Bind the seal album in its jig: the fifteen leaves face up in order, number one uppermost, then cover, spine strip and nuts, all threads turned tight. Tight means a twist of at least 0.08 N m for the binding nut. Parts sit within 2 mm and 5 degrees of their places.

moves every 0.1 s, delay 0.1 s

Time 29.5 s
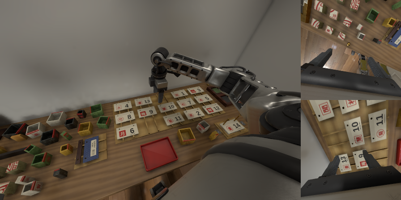C545 R506597357500600500526500404071e573552325 L398582245500600500586500552110e380527175 E469545

R455513517
R465521513
R480524508
R493520503
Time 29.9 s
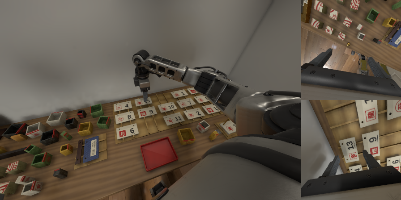C545 R488603364501600499526499403071e552555329 L398582245500600500586500552110e381527175 E469545

R500512501
hold
hold
hold
R500510499
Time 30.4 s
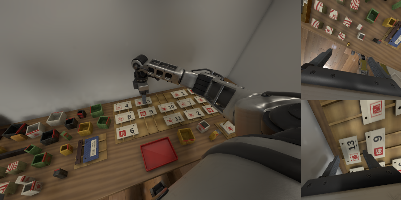C545 R488608364500600500526500403071e550557329 L398582245500600500586500551110e380527175 E469545

R500519499
R500518500
R501511501
R500506500
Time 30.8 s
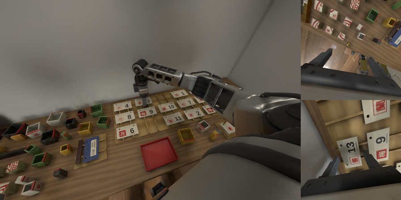C545 R488613364500600500526500403071e550559328 L398582245500600500586500552110e380527175 E469545

hold
hold
R500500500500500500483
hold
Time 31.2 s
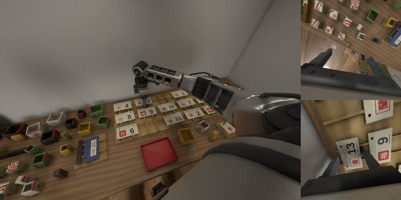C545 R488615364500600500526500403071e550559328 L398582245500600500586500552110e380527175 E469545

hold
hold
R500498500
R500488500
R502476499
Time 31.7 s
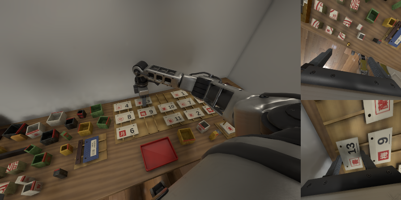C545 R488615364500600500526500403057e550559328 L398582245500600500586500552110e380527175 E469545

R509465497
R518460493
R532470488
R544485484
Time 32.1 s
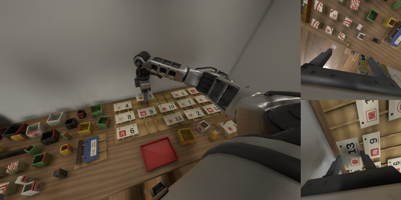C545 R492601363500600500526500403057e555554329 L398582245500600500586500552110e381527175 E469545

R550495481
R551499480499499500500
R551501480
R551501481500499500500
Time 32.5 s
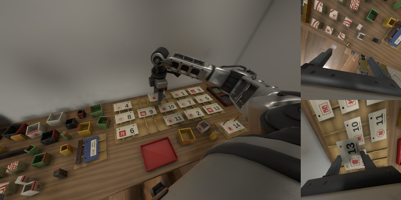C545 R511597355500600500526500403057e576551324 L398582245500600500586500552110e380527175 E469545

R550500481500499500500
R550500481
R550500481499499500500
R551500481
